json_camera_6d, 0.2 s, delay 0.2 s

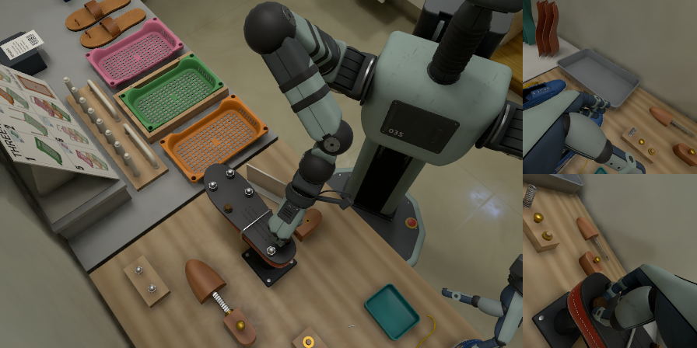R 54 140 954, -2 48 88, -64 67 -38, 5, tips 13 26 104, 13 51 105, 5 37 57, -9 34 52. L 315 245 707, -78 20 59, -13 -98 15, 81, tips 13 10 103, 18 -89 104, 3 -89 105, -11 -90 102. Base. Camera 1093, 0 -48 -88
{"right": {"position": [0.054, 0.140, 0.954], "rotation": [0.772, 0.565, -0.292, -0.635, 0.675, -0.376], "gripper": 0.005, "thumb": [0.013, 0.026, 0.104], "index": [0.013, 0.051, 0.105], "middle": [0.005, 0.037, 0.057], "ring": [-0.009, 0.034, 0.052]}, "left": {"position": [0.315, 0.245, 0.707], "rotation": [-0.606, -0.040, -0.795, -0.134, -0.979, 0.151], "gripper": 0.081, "thumb": [0.013, 0.010, 0.103], "index": [0.018, -0.089, 0.104], "middle": [0.003, -0.089, 0.105], "ring": [-0.011, -0.090, 0.102]}, "base": [0.000, 0.000, 0.000]}

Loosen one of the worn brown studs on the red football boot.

{"right": {"position": [0.052, 0.139, 0.956], "rotation": [0.996, -0.069, 0.054, 0.087, 0.879, -0.470], "gripper": 0.000, "thumb": [0.014, 0.039, 0.100], "index": [0.015, 0.038, 0.101], "middle": [0.005, 0.037, 0.054], "ring": [-0.009, 0.035, 0.049]}, "left": {"position": [0.313, 0.244, 0.707], "rotation": [-0.606, -0.039, -0.795, -0.134, -0.979, 0.151], "gripper": 0.081, "thumb": [0.013, 0.010, 0.103], "index": [0.018, -0.089, 0.104], "middle": [0.003, -0.089, 0.105], "ring": [-0.011, -0.090, 0.102]}, "base": [0.000, 0.000, 0.000]}
